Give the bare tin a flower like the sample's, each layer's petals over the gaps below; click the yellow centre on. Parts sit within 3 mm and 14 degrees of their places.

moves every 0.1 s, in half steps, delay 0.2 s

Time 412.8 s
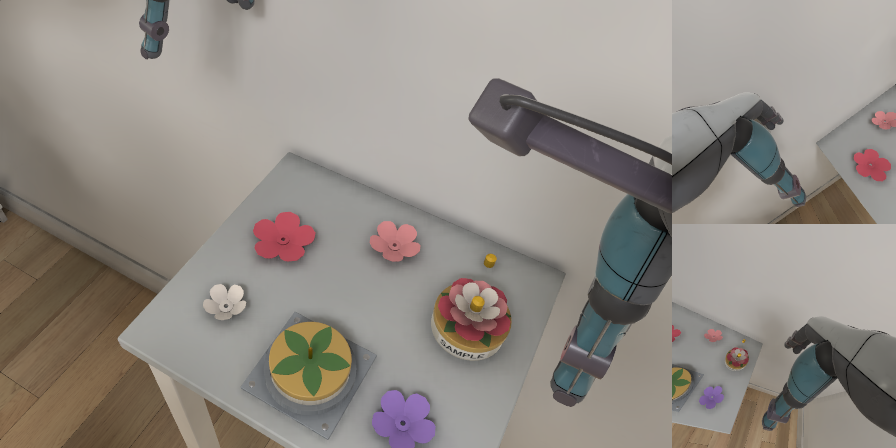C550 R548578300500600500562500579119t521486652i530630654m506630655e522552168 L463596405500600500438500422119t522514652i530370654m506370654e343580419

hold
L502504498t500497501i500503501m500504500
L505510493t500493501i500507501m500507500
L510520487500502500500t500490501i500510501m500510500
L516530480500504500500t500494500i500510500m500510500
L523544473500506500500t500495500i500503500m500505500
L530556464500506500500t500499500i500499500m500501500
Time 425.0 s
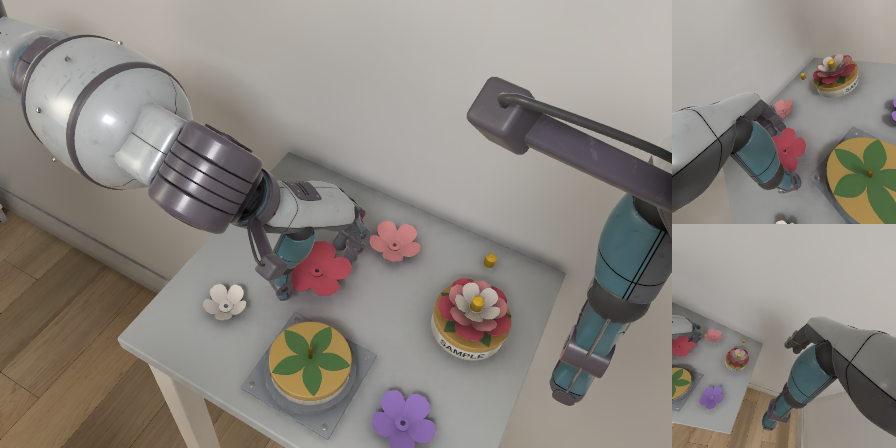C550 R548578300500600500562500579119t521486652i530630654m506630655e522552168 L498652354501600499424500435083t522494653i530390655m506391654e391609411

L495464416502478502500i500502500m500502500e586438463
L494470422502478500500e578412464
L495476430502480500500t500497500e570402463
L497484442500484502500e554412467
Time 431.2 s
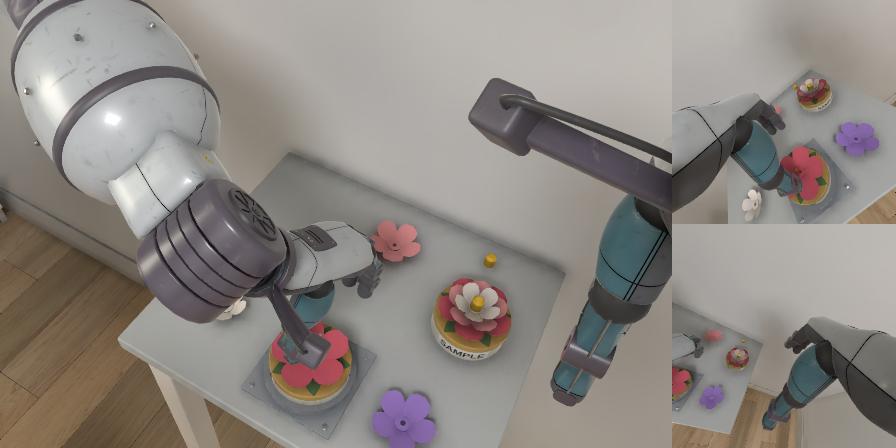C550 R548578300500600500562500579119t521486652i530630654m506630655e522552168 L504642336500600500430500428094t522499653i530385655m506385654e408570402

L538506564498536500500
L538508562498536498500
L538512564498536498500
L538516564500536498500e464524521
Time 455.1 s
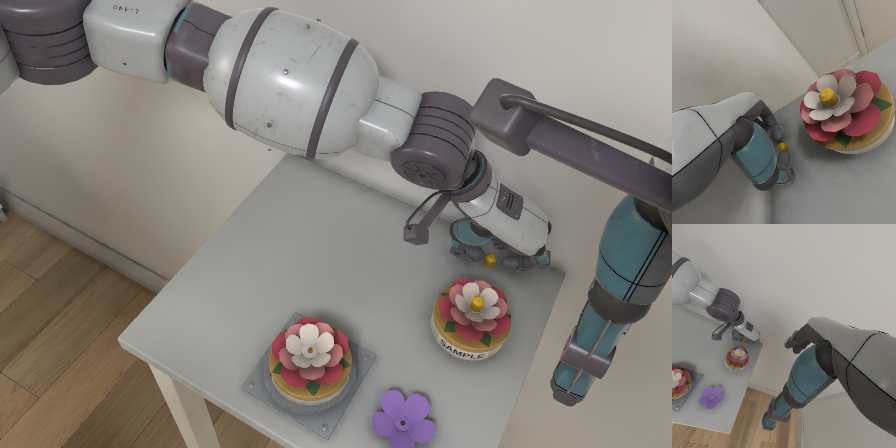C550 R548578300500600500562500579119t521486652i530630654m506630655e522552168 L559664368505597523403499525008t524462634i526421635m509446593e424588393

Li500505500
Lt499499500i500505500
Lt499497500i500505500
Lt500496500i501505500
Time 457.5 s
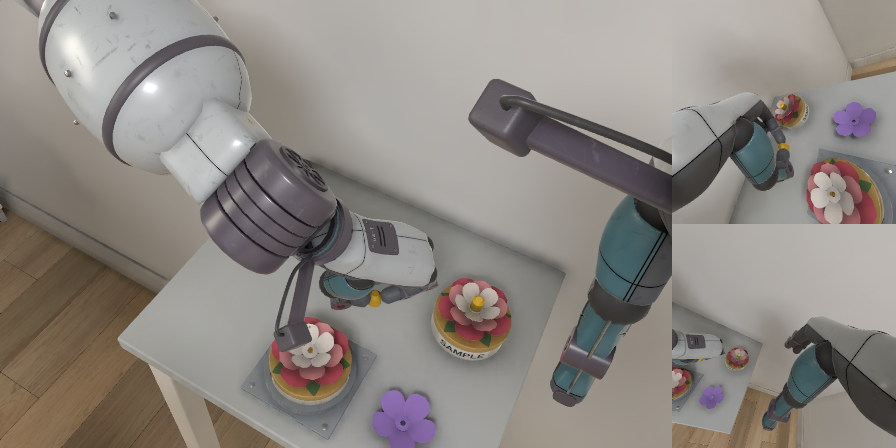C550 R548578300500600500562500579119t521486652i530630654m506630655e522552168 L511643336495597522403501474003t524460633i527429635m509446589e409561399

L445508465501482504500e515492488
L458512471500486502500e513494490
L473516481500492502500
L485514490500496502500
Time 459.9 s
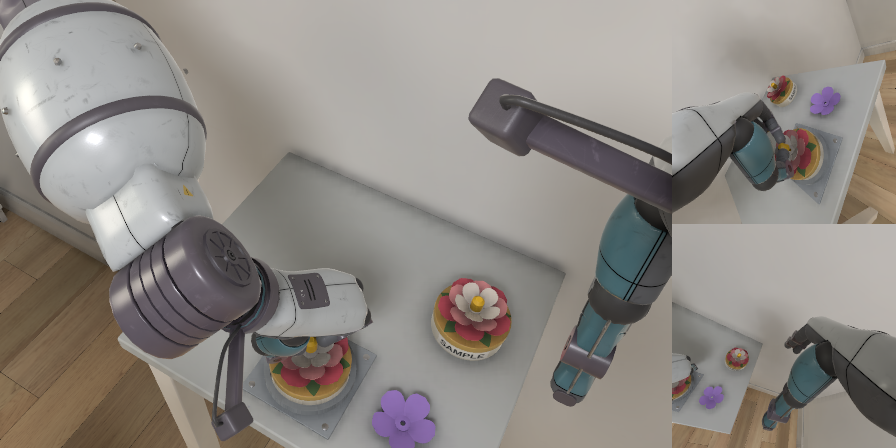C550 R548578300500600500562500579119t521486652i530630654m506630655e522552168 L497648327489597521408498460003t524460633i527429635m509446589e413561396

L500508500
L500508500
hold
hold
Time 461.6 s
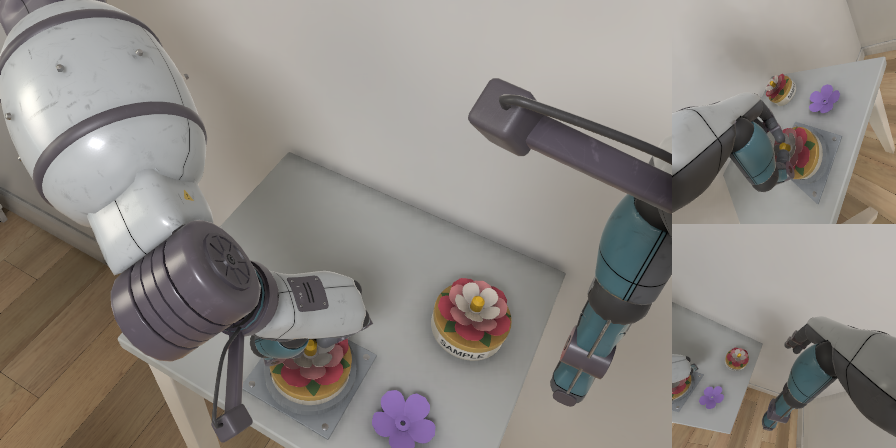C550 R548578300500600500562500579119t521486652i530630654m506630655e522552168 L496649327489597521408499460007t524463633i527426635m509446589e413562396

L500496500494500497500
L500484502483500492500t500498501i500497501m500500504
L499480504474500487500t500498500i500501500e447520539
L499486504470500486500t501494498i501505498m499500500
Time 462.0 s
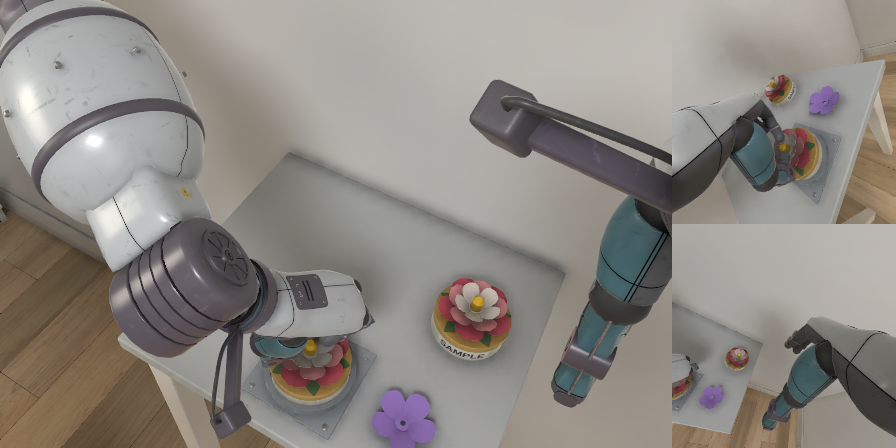C550 R548578300500600500562500579119t521486652i530630654m506630655e522552168 L497648327492598516408499460010t524465633i526423635m509446590e410563399

L498494502474500489500t500499500i500499500m500500501
Lt500499501i500498501m500500501
hold
hold
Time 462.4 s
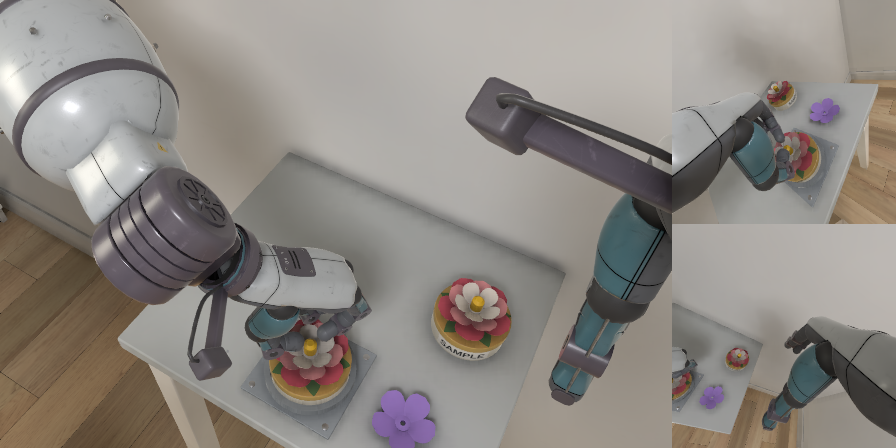C550 R548578300500600500562500579119t521486652i530630654m506630655e522552168 L497646327499600500408499460007t524462633i527423635m509446592e400569405

hold
hold
hold
Lt500496500i500504500
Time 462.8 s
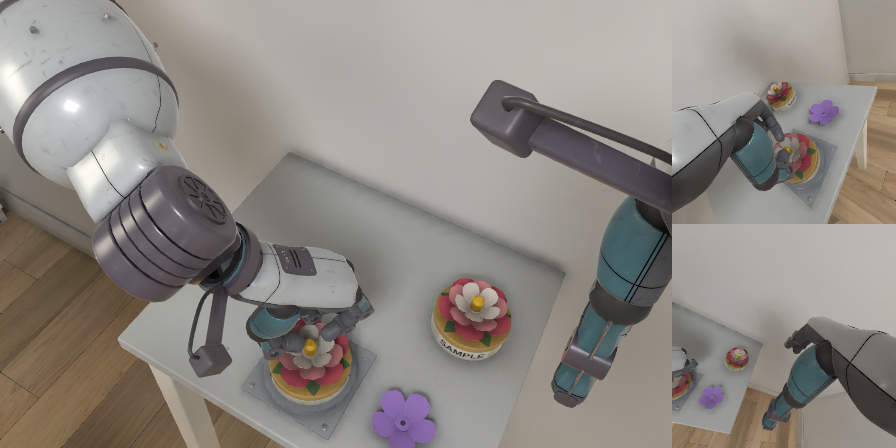C550 R548578300500600500562500579119t521486652i530630654m506630655e522552168 L497646327499600500408499460007t524462634i527423635m509446593e401569405

Lt500494500i500505500
Li501505500
Lt500496500i501505500
Lt500497500i501505500
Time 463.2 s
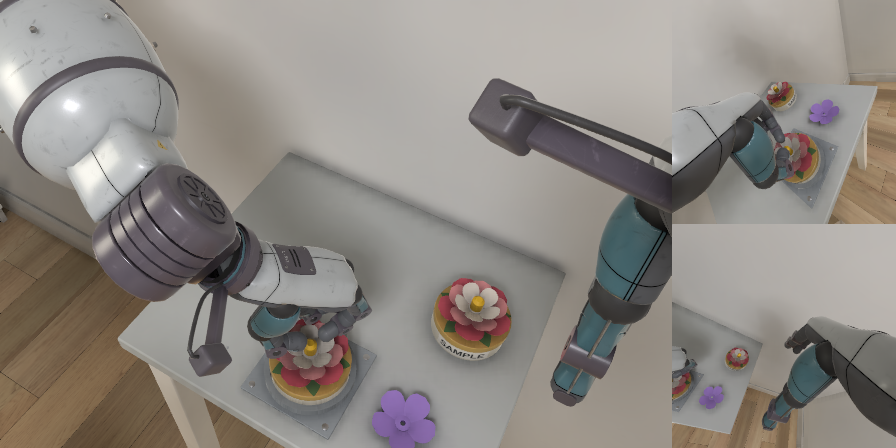C550 R548578300500600500562500579119t521486652i530630654m506630655e522552168 L497646327499600500408499460000t524457634i527427636m509446593e400569405

Lt500497500i500505500
Lt500496500i500505500
Lt500496500
L500502500t499496500
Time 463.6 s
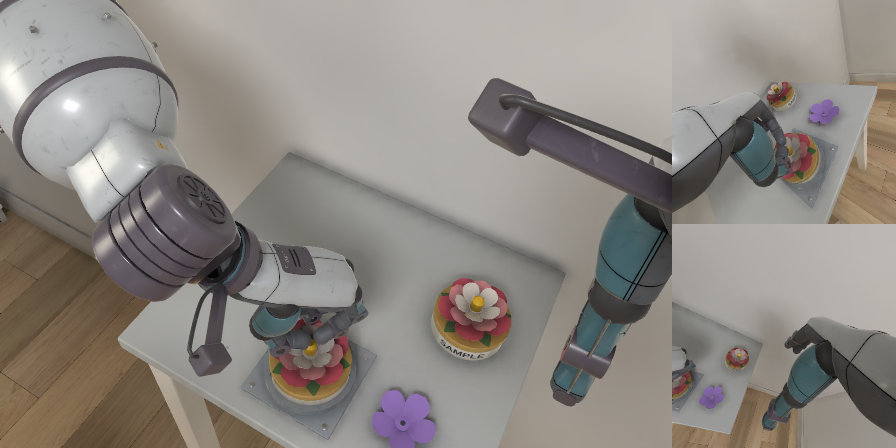C550 R548578300500600500562500579119t521486652i530630654m506630655e522552168 L497646327499600500408499460000t524453634i527433636m509446593e400569405

L498506498t500498499i501502499
L498510498t501492495i502509495m500500497
L498514500t501495497i501506497m500501496
L500518500t500499499i500502499
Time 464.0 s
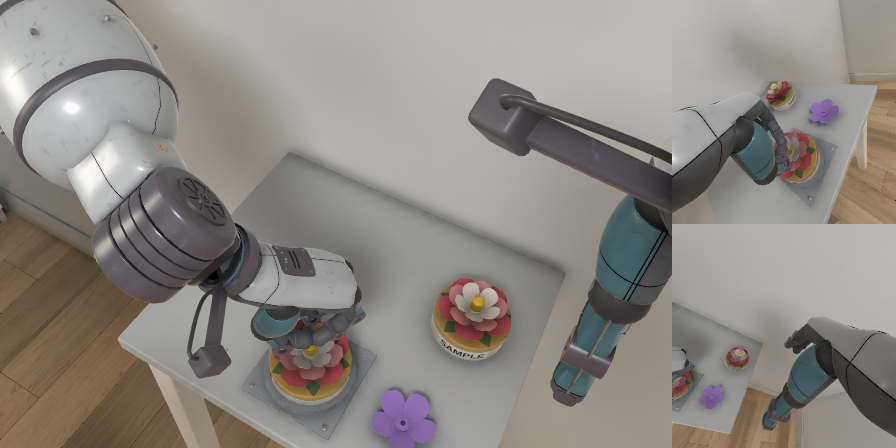C550 R548578300500600500562500579119t521486652i530630654m506630655e522552168 L496647327499600500408499460000t524451633i528435635m509446592e401569405

L498524500t501492496i501508496m500500496
L498530500t503485492i503515492m500500496
L498532500t504480489i504518489m500500496
L498534500t504481490m500500496
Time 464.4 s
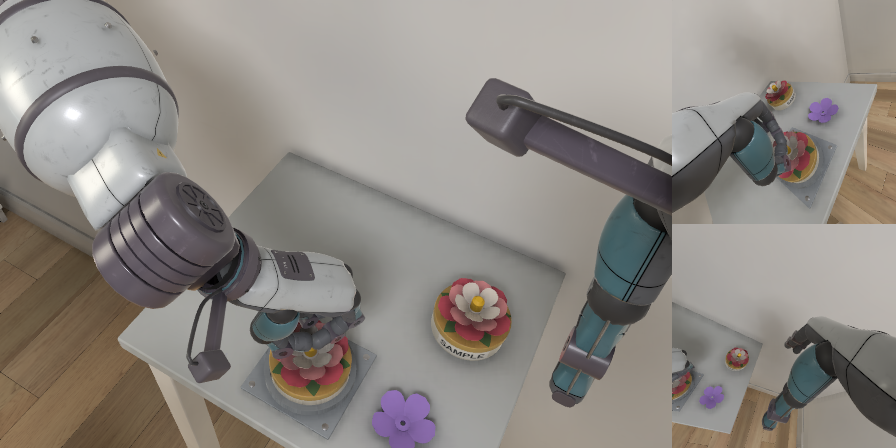C550 R548578300500600500562500579119t521486652i530630654m506630655e522552168 L497648327500600500408500460000t524450631i528436633m509446587e401571406

Lm500500496
L498528502m500500496
L498518502m500500497e502502500
L498506502m500499497e502496498
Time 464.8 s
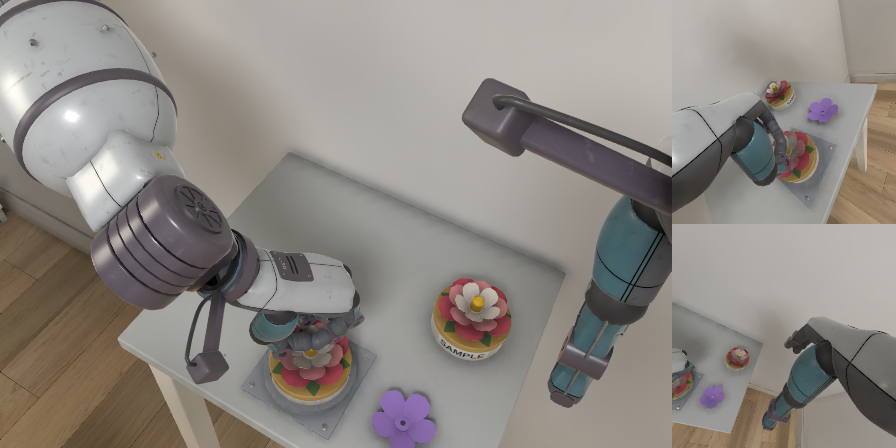C550 R547578300500600500562500579119t521486652i530630654m506630655e522552168 L497648326500600500408500460000t524450631i528436633m509446582e401571406

L498496500e500492498
L498490500m500498498e500488498
L500486500
L500488500t504481489
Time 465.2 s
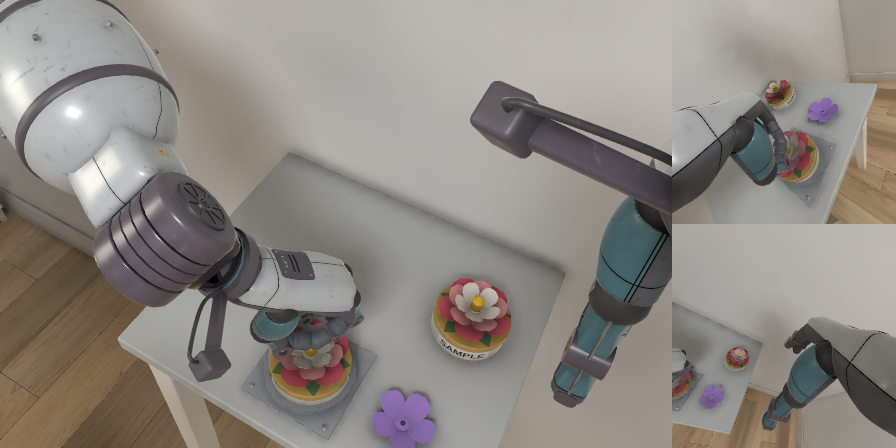C550 R548578300500600500562500579119t521486652i530630654m506630655e522552168 L497647327499600500408499460000t524450632i528436634m509445579e401569405

hold
L500496502
hold
hold
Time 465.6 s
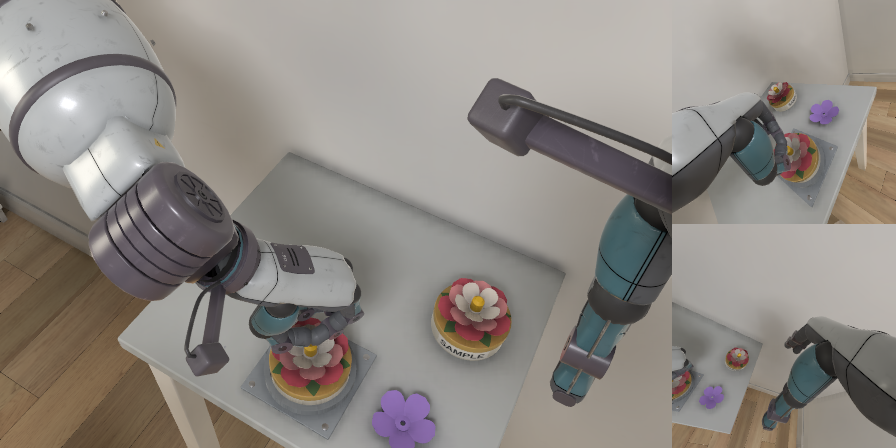C550 R548578300500600500562500579119t521486652i530630654m506630655e522552168 L496645327499600500408499460000t524450632i528436634m509444578e400568405

Lt504483490i504516490m500500499
Lt503487492i503512493m500499497
Lt502492495i502507496
Lt501496497i501503498m500499497
Lt501501499i501499500m500499497
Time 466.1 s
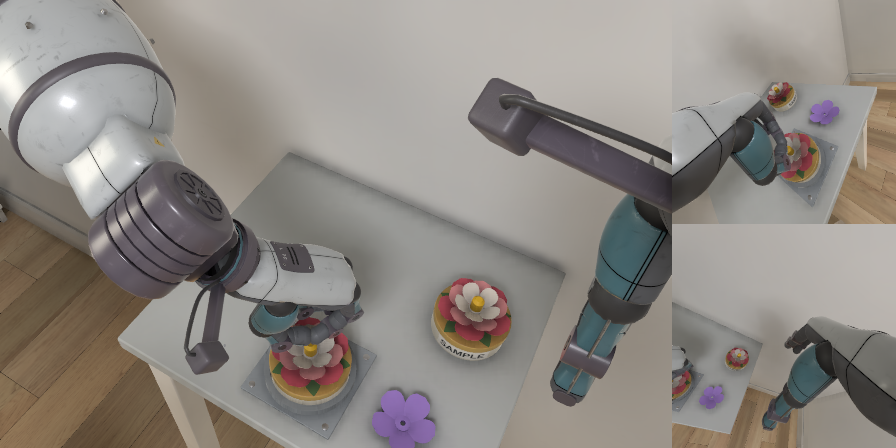C550 R548578300500600500562500579119t521486652i530630654m506630655e522552168 L496645327499600500408499460000t524450632i528436634m509443577e400568405

Lt500502500i499497501m500501502
L500496500t500504502i500495503m500501504
L500490500t499513510i497483512m500500508
L498478500t498529517i494470516m500501509
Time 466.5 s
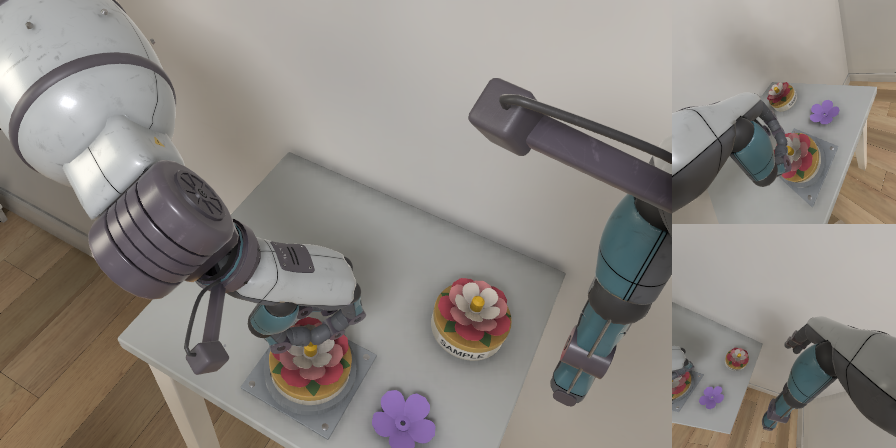C550 R548578300500600500562500579119t521486652i530630654m506630655e522552168 L496645327499600500408499460000t524452632i529434635m509443575e400568405

L496466501t498532516i494467514m500502513
L495452505e484470500
L489440509i498489502m500500507e476464501
L480432517t500503501m500500503e461460507
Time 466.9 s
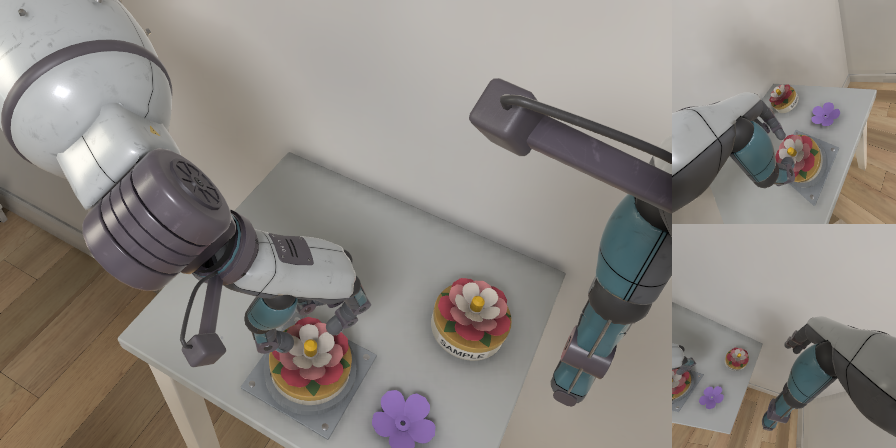C550 R548578300500600500562500579119t521486652i530630654m506630655e522552168 L496640327499600500408499460037t522481650i523402652m509445588e398564405

L469430524i499499500e447460511
L460432531t500501500e435462514
L450436539t500501500i500501500e422470520
L447444543e416480523
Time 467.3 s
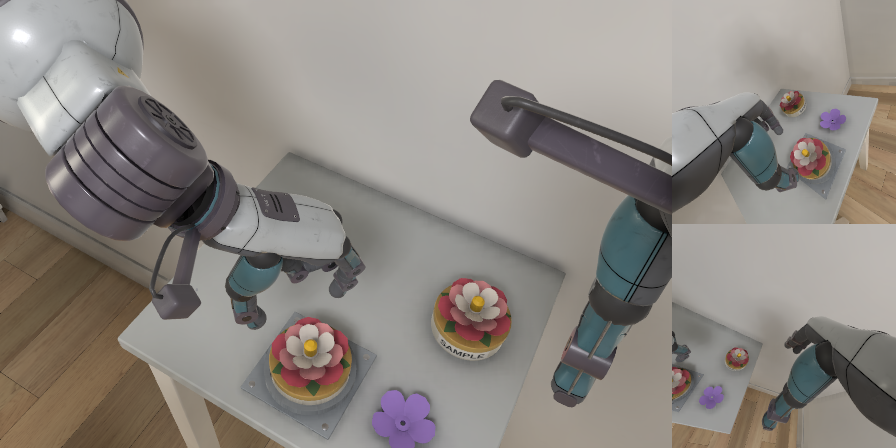C550 R548578300500600500562500579119t521486652i530630654m506630655e522552168 L491626331500600500408500460046t522487652i521396653m509446593e388556407

L445456545e416488521
L451468541e426494518
L460478533e439494512
L474486521
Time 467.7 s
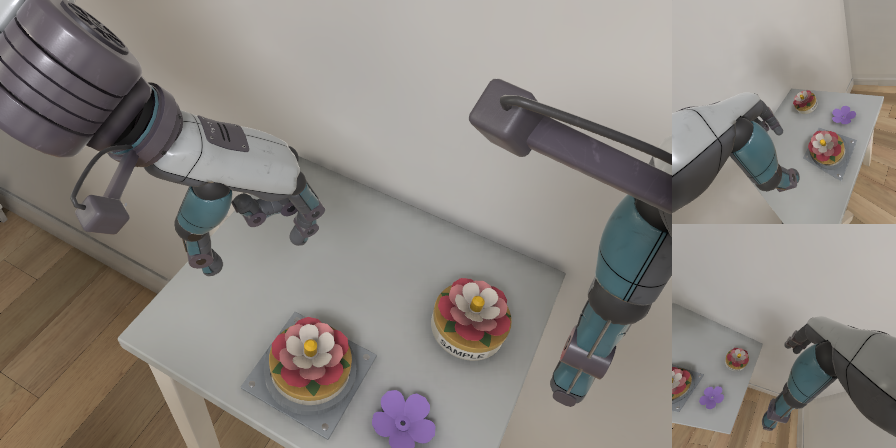C550 R548578300500600500562500579119t521486652i530630654m506630655e522552168 L480616340500600500408500460047t522488652i522396653m509446593e371553411

L485494512
L493498505
L498500502
hold
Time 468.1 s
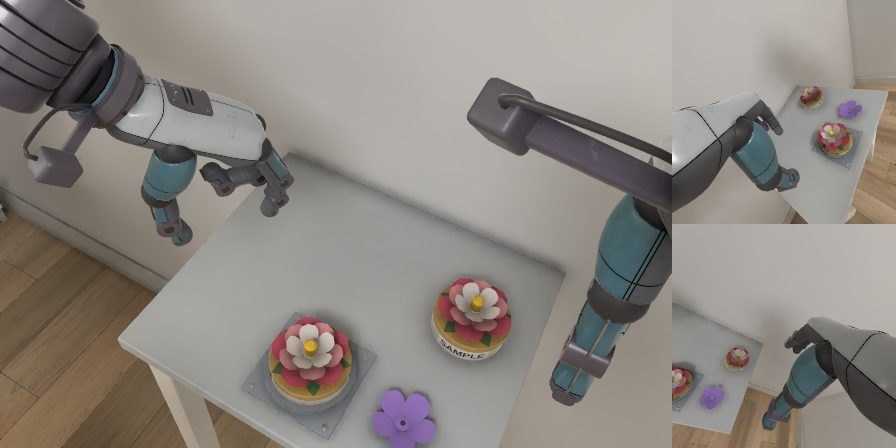C550 R548578300500600500562500579119t521486652i530630654m506630655e522552168 L475613343500600500408500460047t522488652i522396653m509446593e365553412

hold
hold
hold
hold
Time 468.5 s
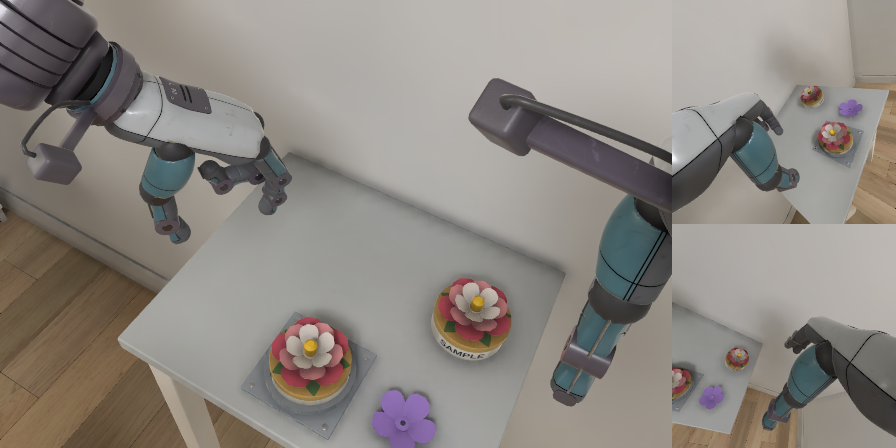C550 R548578300500600500562500579119t521486652i530630654m506630655e522552168 L475613344499600500408499460047t522488652i522396653m509446593e365553412

hold
hold
hold
hold
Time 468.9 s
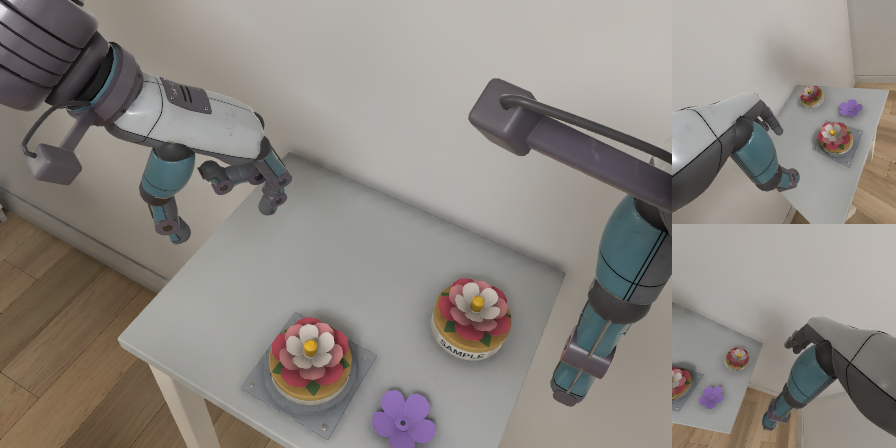C550 R548578300500600500562500579119t521486652i530630654m506630655e522552168 L475613344499600500408499460047t522488652i522396653m509446593e365553412

done
